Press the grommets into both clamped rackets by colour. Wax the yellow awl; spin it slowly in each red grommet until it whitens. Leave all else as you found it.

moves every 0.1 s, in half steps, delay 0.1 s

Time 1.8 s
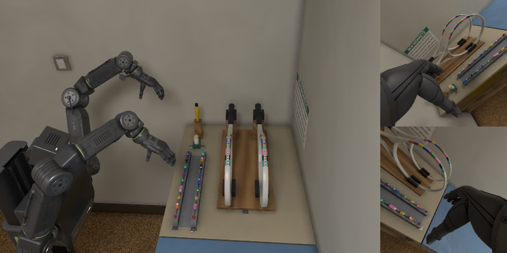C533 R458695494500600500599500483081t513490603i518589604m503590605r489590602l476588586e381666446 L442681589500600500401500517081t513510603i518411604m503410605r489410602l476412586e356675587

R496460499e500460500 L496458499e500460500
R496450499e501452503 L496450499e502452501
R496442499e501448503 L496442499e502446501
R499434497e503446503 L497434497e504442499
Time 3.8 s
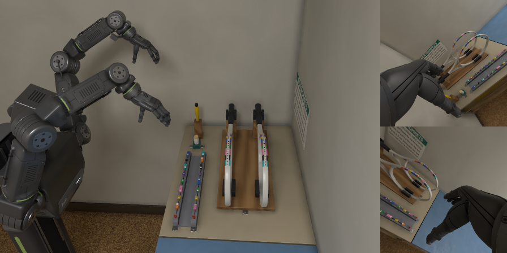C533 R458650494500600500599500483081t513490603i518589604m503590605r489590602l476588586e381624446 L442636589500600500401500517081t513510603i518411604m503410605r489410602l476412586e357632586

R496442499e501442503 L496442499e501444503
R498440499e501442503 L496440499e502442501
R498442499e501442503 L497440497e501442503
R497438497e501442503 L497438497e503440499
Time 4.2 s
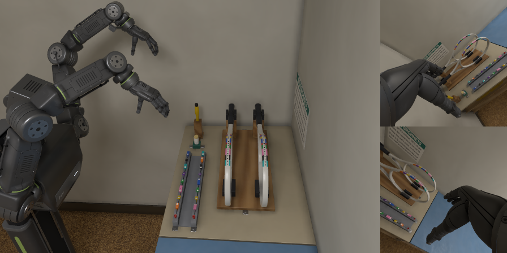C533 R458642494500600500599500483081t513490603i518589604m503590605r489590602l476588586e381615446 L442628589500600500401500517081t513510603i518411604m503410605r489410602l476412586e357623586

R497440497e502442501 L497440497e502442501
R497438497e502442501 L497438497e503440499
R496442499e502442501 L496440499e501442503
R496442499e501442503 L496440499e501442503
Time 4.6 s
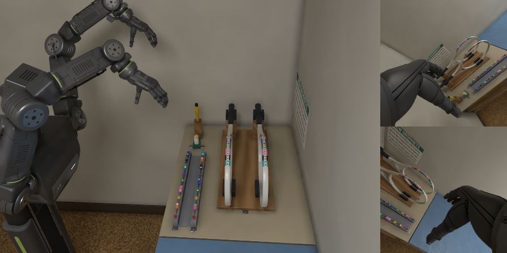C533 R458633494500600500599500483081t513490603i518589604m503590605r489590602l476588586e381605446 L442619589500600500401500517081t513510603i518411604m503410605r489410602l476412586e357613586

R496440499e501442503 L496440499e501442503
R497440497e501442503 L497440497e502442501
R497440497e501442503 L497440497e502442501
R497442497e502442501 L497442497e502444501
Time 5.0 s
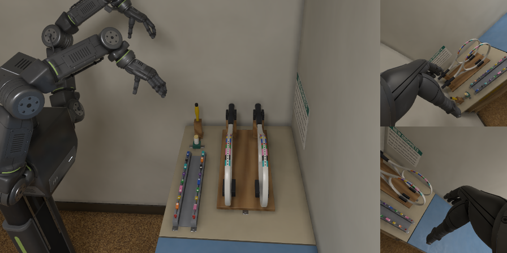C533 R458624494500600500599500483081t513490603i518589604m503590605r489590602l476588586e381596446 L442610589500600500401500517081t513510603i518411604m503410605r489410602l476412586e357604586

R497440497e501442503 L497440497e502442501
R496440499e501442503 L496440499e502442501
R496440499e501442503 L496438499e502442501
R496440499e501442503 L496438499e502442501
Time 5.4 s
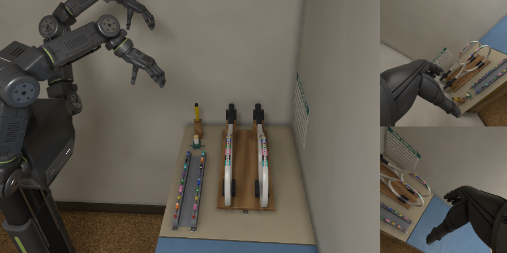C533 R458614494500600500599500483081t513490603i518589604m503590605r489590602l476588586e381587446 L442599589500600500401500517081t513510603i518411604m503410605r489410602l476412586e357595586

R497442497e502442501 L497440497e501442503
R497440497e502442501 L497440497e502442501
R497442497e502442501 L497442497e499444502
R496448499e500442500 L497446497e497444503
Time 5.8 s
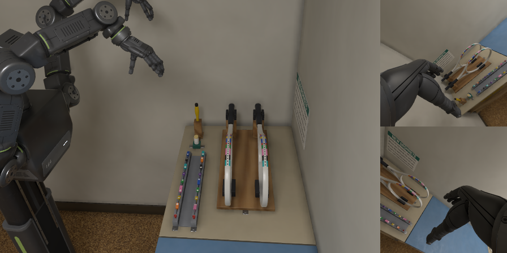C533 R458605494500600500599500483081t513490603i518589604m503590605r489590602l476588586e381578446 L442590589500600500401500517081t513510603i518411604m503410605r489410602l476412586e357586586

R496456499e500444500 L496454499e494448504
R496464499e500454500 L496464499e497458503
R497472497e500468500 L496472499e499470502
R497480497e500482500
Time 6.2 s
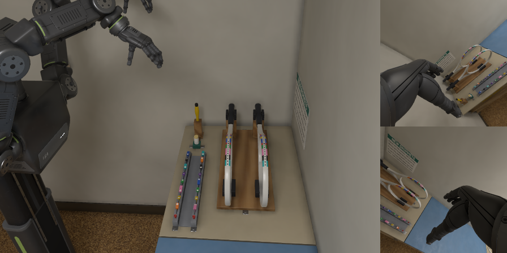C533 R458598494500600500599500483081t513490603i518589604m503590605r489590602l476588586e381569446 L442583589500600500401500517081t513510603i518411604m503410605r489410602l476412586e356578587

L497488497
hold
hold
hold
hold
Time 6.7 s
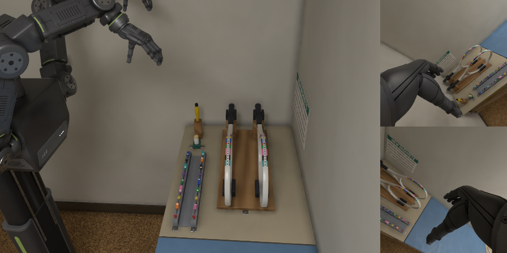C533 R458596494500600500599500483081t513490603i518589604m503590605r489590602l476588586e381566446 L442582589500600500401500517081t513510603i518411604m503410605r489410602l476412586e356575587

R494490498e501492503 L496488499e502492501
R496476499e501480503 L496476499e502480501
R497464497e501468503 L497464497e502468501
R497464497e501466503 L497464497e502466501
hold
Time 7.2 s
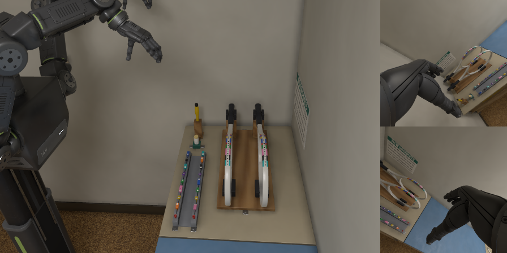C533 R458594494500600500599500483081t513490603i518589604m503590605r489590602l476588586e381564446 L442579590500600500401500517081t513510603i518411604m503410605r489410602l476412586e356573587

hold
hold
hold
hold
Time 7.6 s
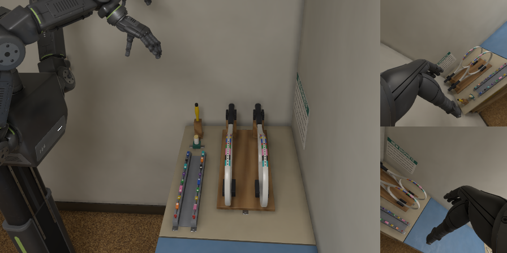C533 R458591494500600500599500483081t513490603i518589604m503590605r489590602l476588586e381561446 L442577589500600500401500517081t513510603i518411604m503410605r489410602l476412586e356570587

B504501499
B513503498
B525507495
B537510493
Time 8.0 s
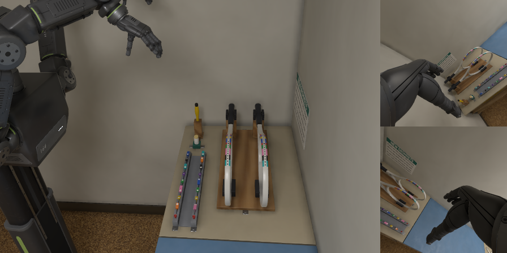C533 R459590494500600500598500483081t513490603i518589604m503590605r489590602l476588586e383561446 L444576589500600500402500517081t513510603i518411604m503410605r489410602l476412586e359570587

B546512492
L518504498 B551512491
B552513490
B549512491
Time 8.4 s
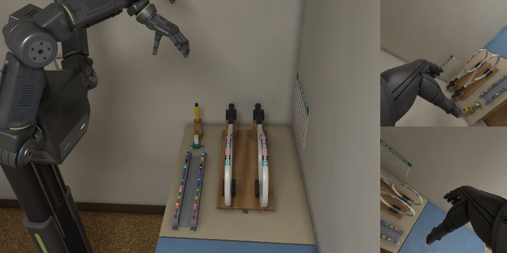C533 R482591493499600500598500480081t513490603i518589604m503590605r489590602l476588586e400561446 L469577589500600500402500520081t513510603i518411604m503410605r489410602l476412586e379570588

B542511492
B532508494
B520505496
B508502499
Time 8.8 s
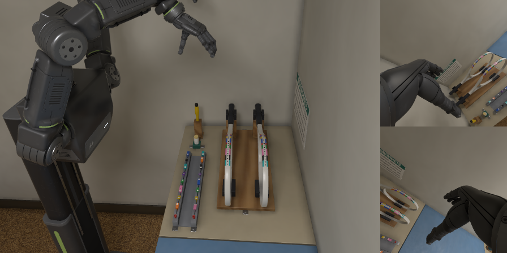C533 R498591491499600500598501478081t513490603i518589604m503590605r489590602l476588586e417561446 L487577586499600500402499522081t513510603i518411604m503410605r489410602l476412586e399570588

hold
hold
hold
hold
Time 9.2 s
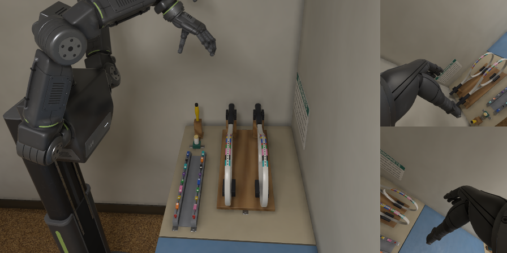C533 R498590491500600500598500478081t513490603i518589604m503590605r489590602l476588586e419561446 L487576587500600500402500522081t513510603i518411604m503410605r489410602l476412586e401570588

hold
hold
R496498499
hold
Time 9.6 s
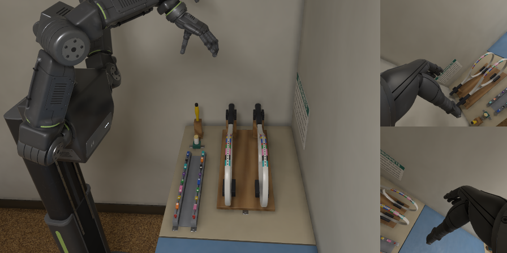C533 R500591490499600500598500478081t513490603i518589604m503590605r489590602l476588586e420561446 L489577586500600500402500522081t513510603i518411604m503410605r489410602l476412586e402570588

hold
hold
hold
hold
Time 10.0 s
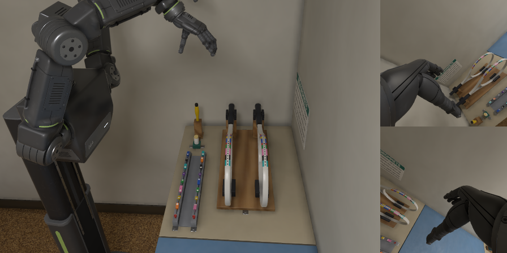C533 R499591491500600500598500478081t513490603i518589604m503590605r489590602l476588586e419561446 L487576587500600500402500522081t513510603i518411604m503410605r489410602l476412586e402570588

hold
Li499500500m500507500r500502500
Li497500500m500525495r500521501l501508504
Li496500500m501544478r501546487l503534504
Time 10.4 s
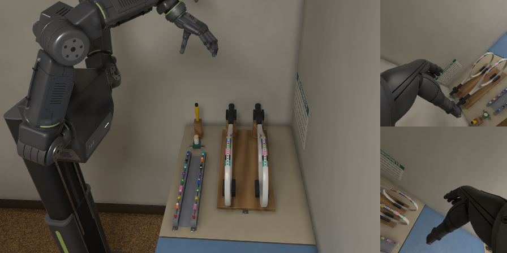C533 R499591491500600500598500478081t513490603i518589604m503590605r489590602l476588586e419561446 L488577587500600500402500522081t513510603i517411604m503412605r489410602l476412586e402570588

Li496500500m502542461r502549465l506552486
Lm501525465r502531455l505542464
Ll503520464
Lm500501493
